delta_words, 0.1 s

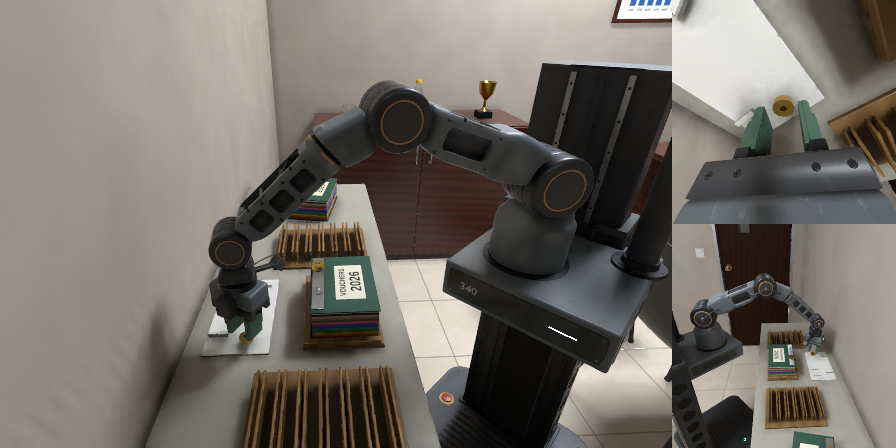R -182 522 572, 0 100 0, 89 0 -46, 35. Base. Camera 569, 0 46 89, 100 1 0

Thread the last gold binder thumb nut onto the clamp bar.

R down 4 away 1 tipaway 0 B500500500
